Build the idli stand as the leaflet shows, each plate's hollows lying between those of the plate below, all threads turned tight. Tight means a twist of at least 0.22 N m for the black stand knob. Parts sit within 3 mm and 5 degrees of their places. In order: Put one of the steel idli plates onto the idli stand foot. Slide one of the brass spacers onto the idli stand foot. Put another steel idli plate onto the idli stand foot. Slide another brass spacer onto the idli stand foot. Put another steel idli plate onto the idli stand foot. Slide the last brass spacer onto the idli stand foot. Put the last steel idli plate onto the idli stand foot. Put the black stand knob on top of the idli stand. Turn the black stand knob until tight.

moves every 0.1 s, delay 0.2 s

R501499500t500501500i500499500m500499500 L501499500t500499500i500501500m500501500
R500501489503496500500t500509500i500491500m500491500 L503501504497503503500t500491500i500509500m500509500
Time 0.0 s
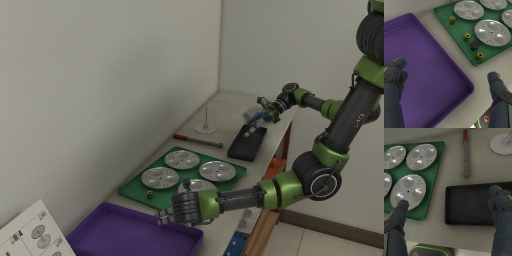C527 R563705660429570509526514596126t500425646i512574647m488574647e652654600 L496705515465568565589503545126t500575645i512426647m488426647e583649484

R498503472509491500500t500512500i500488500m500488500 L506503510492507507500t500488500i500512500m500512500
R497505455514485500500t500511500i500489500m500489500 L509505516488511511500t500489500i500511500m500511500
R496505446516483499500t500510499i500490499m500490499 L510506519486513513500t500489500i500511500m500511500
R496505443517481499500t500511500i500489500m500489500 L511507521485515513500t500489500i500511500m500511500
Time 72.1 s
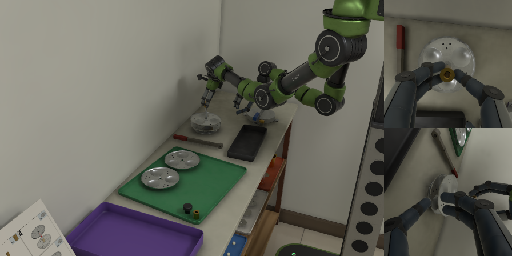C527 R555709729421547462458412479017t500463646i512497639m488498639e655685689 L519704728474596510538501592012t500516645i512487646m488486646e578656636

L501537498
L501539498
L501534498
L501525498
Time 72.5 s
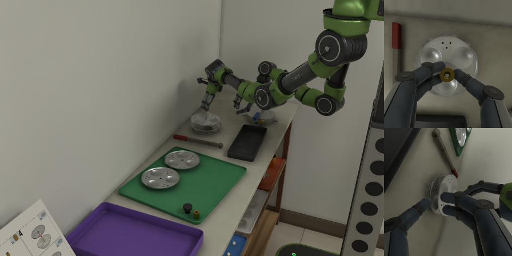C527 R555709729421547462457412479017t500463646i512497639m488498639e655685689 L519712728474596510538501592012t500516645i512487646m488486646e578656636

L501514498t500492498m500505498
Lt500493498i500507497m500504498
L501501499
Lm500504499
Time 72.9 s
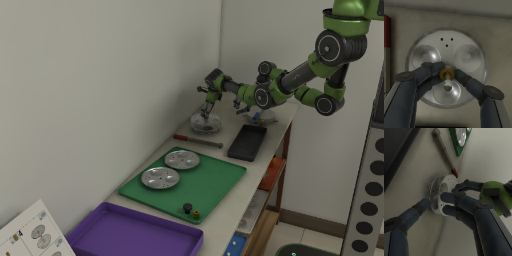C527 R555709729421548462457412479017t500463646i512497639m488498639e655685689 L519720728474596510538501592012t500516645i512487646m488486646e578655637

hold
hold
Rt500509500i500522508m500522508 Lt500497499i500504499m500502499
Rt500513500 Lt500501500i500501500m500500499
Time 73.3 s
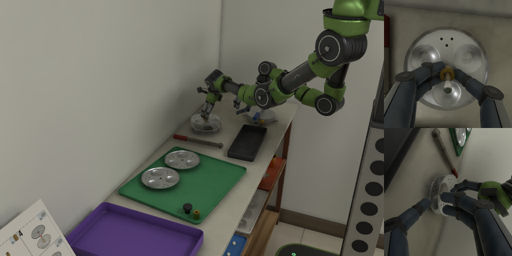C527 R555709729421547462458412479017t500463646i512497639m488498639e655685689 L519721728474596510538501592012t500516645i512487646m488486646e578655637

Rt500513499m500518506 Lt500502500i500499500m500498500
Rt500502499i500506501m500505501 Lt500503500i500497500m500497500
Rt500505497i500496498m500496498 Lt500503500i500496500m500496500
Rt500502500i500500499m500500499 Lt500506500i500492500m500493500
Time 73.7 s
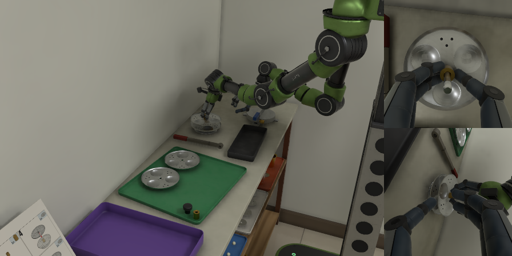C527 R555709729421547462457412479025t500474646i512516646m488517646e655685689 L519721728474596510538501592014t500517646i512487647m488485646e578655637

Rt500510498i500496499m500496499
Rt500516495i500491497m500491497 Lt500503500m500496501
Rt500521491i500485495m500485495
Rt500496502i500506502m500506502
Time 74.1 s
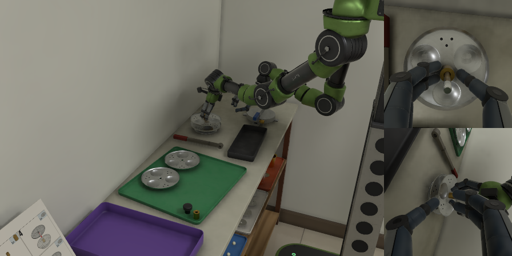C527 R555709729421547462458412479020t500479645i512516645m488516645e655685689 L519721728474596510538501592026t500523646i512480647m488479646e578655637

hold
hold
hold
Rt500498501
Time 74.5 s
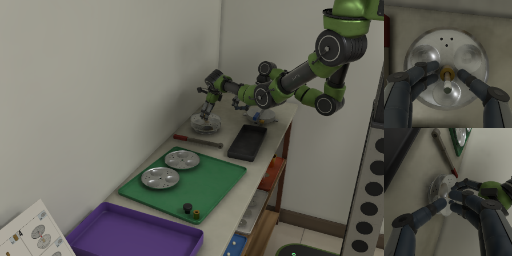C527 R555709729421547462458412479011t500486643i512514645m488513645e655685689 L519721728474596510538501592029t500523646i512478647m488477647e578655637

L506495497
L516487493
L519483485498501502500
L515483473496503505500
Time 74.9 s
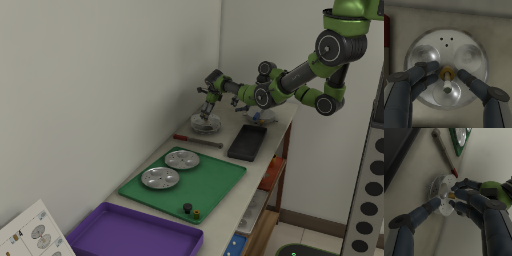C527 R555709729421547462457412479022t500480645i512519646m488519647e655685689 L520721728474596510538501592029t500523646i512478647m488478647e578656637

L502489460493505508500
L488498449490507512500
L477505442487509514500
L471508439486510515500
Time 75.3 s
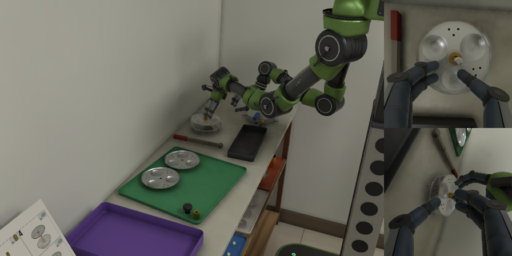C527 R555709729421547462458412479022t500480645i512519646m488519647e655685689 L523716719469595507541507591029t500523646i512478647m488478647e584665628

L469509438485510516500
L468509437485510516500
L469509437485509517500
L469509437485509517500
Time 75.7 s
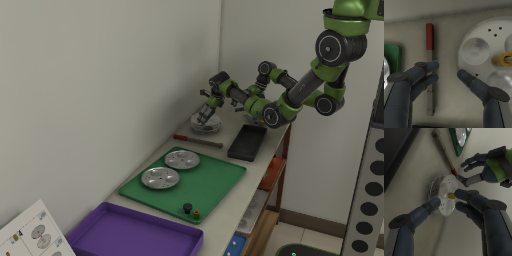C527 R555709729421547462458412479022t500480645i512519646m488519647e654685689 L514718703456590499547524585029t500523646i512478647m488478647e586669622

L475508447488508514500
L483505465492505509500
hold
hold
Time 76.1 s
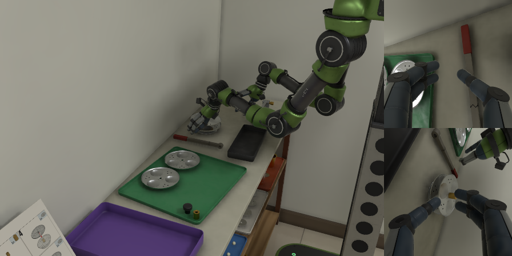C527 R555709729421547462458412479022t500480645i512519646m488519647e654685689 L503721684439579492549545575029t500523646i512478647m488478647e589674613

hold
hold
hold
B500502500
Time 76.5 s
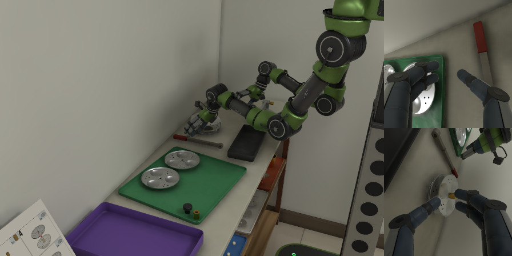C527 R555709729421548462457412479022t500480645i512519646m488519647e654685689 L501721680436576491549549572029t500523646i512478647m488478647e589675611

B500509500
B500519500
L500499497 B500530500
B500539500
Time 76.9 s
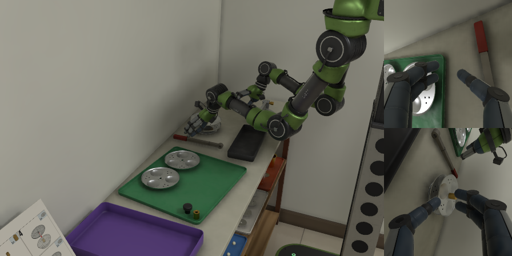C527 R555709728421547462458412479022t500480645i512519646m488519647e654685688 L501721679436576490548550572029t500523646i512478647m488478647e589675610

B500548499
B500555499
B500561500
B500565500
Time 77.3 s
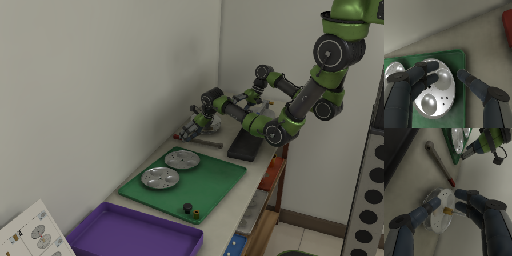C527 R549709713421548462457412479022t500480645i512519646m488519647e648685673 L495721665436576491549549572029t500523646i512478647m488478647e583675595

B500568499
B500570499
B500570500
B499569500
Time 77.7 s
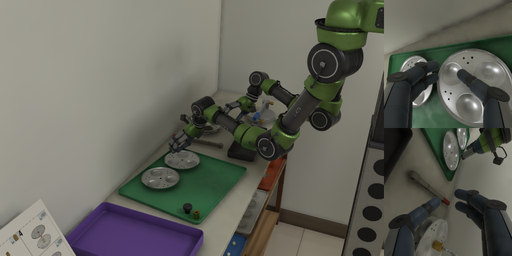C527 R539709688421547462457412479022t500480645i512519646m488519647e638685649 L484721640436576491549549572029t500523646i512478647m488478647e572675571

B499566500
B500561500
B500555500
B500547499
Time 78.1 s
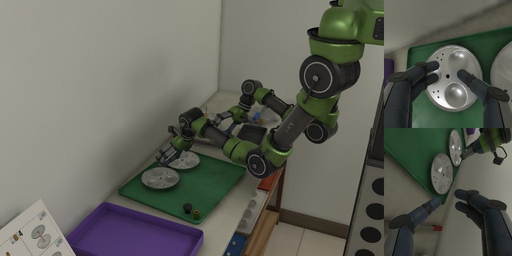C527 R528709661421548462457412479022t500480645i512519646m488519647e627685622 L473721613436577491549549572029t500523646i512478647m488478647e561675544

B500539499
B500530500
B500521500
B500510500
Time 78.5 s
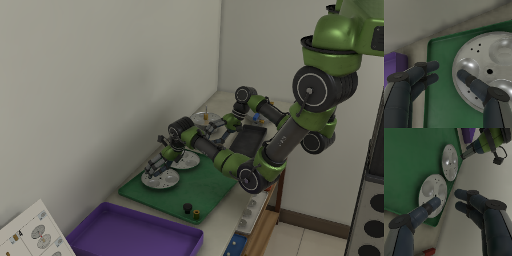C527 R520708642421548462457412479022t500480645i512519646m488519647e619685603 L465721594436577491549549572029t500523646i512478647m488478647e553675525

hold
hold
hold
hold
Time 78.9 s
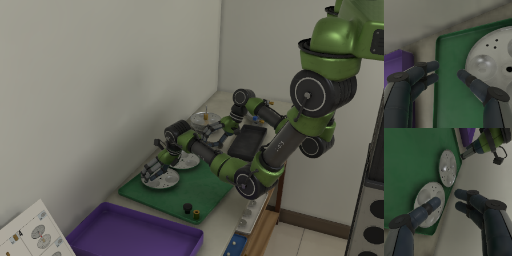C527 R518709637421548462457412479022t500480645i512519646m488519647e617685597 L463721589436577491549549572029t500523646i512478647m488478647e551675520

hold
R489502493503494499500
R478506491506488498500
R468509489509483497500
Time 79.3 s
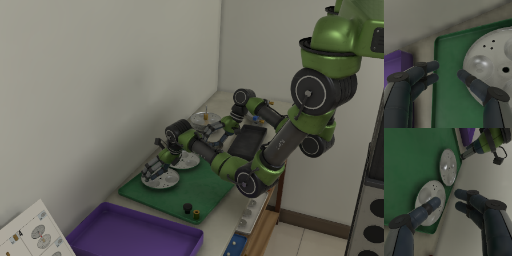C527 R518709638421547462457412479022t500480645i512519646m488519647e617685598 L464721589436576491549549572029t500523646i512478647m488478647e551675520

R465510488510481497500
R464510487511481497500
R464510486511481497500
R464510485511481497500
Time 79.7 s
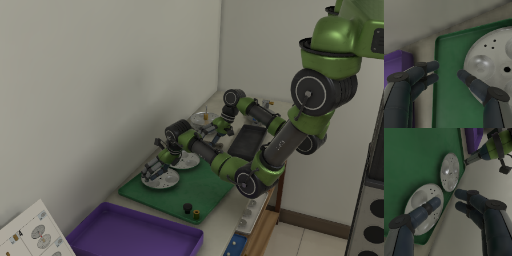C527 R510711635428553454459415466022t500480645i512519646m488519647e610683602 L464721589436576491549549572029t500523646i512478647m488478647e551675520

R464509485510481497500
R464510486510481497500
R463510486510481497500
R463510486511481497500
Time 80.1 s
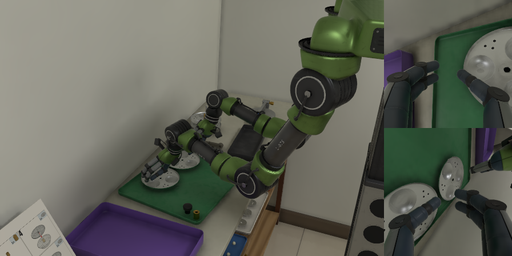C527 R498715631441561447465421449022t500480645i512519646m488519647e598680607 L464721589436576491549549572029t500523646i512478647m488478647e551675520

R465509486510482497500
R475506490508486498500
hold
R496500497
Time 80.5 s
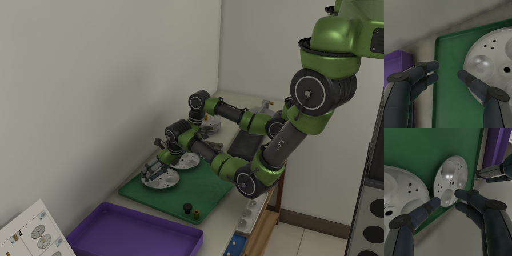C527 R486719627455569443475429434022t500480645i512519646m488519647e585675610 L464721589436576491549549572029t500523646i512478647m488478647e551675520

hold
hold
hold
hold
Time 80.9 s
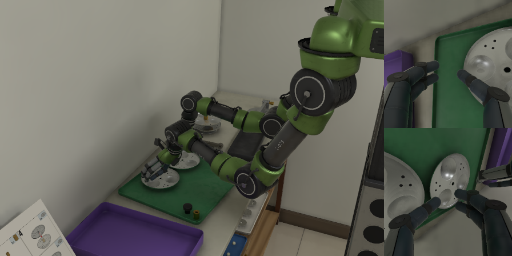C527 R483720626460572442479432430022t500480645i512519646m488519647e581673611 L464721589436576491549549572029t500523646i512478647m488478647e552675520

hold
hold
R501500500
hold
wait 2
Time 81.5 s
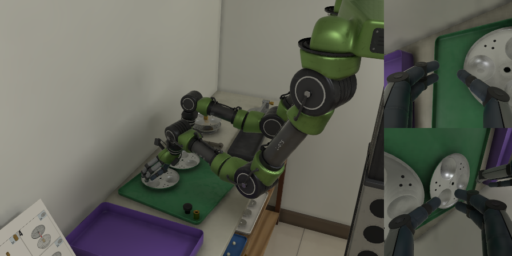C527 R483720626460572443479432430022t500480645i512519646m488519647e581673611 L464721589436576491549549572029t500523646i512478647m488478647e551675520

R500503500 L502512499
R499506500 L502523498
L503528497
R500503499 L502523496
L502517496
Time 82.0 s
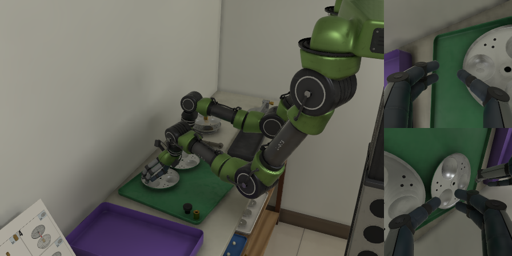C527 R483721626460571443479432430022t500480645i512519646m488519647e580673611 L464725589436576491549549572029t500523646i512478647m488478647e552675519

L502512495
hold
Lt500502500
hold
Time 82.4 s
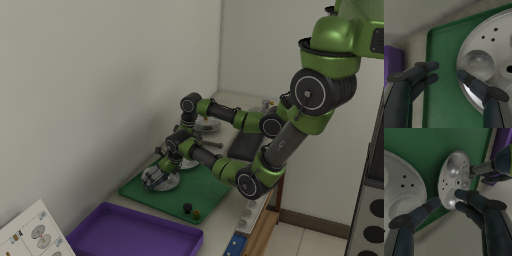C527 R483722626460571443479432430022t500480645i512519646m488519647e580673611 L464731588436576491549549572027t500522645i512478647m488478647e552676519

hold
Lt500503501
Lt500504501
R499502495499500501500
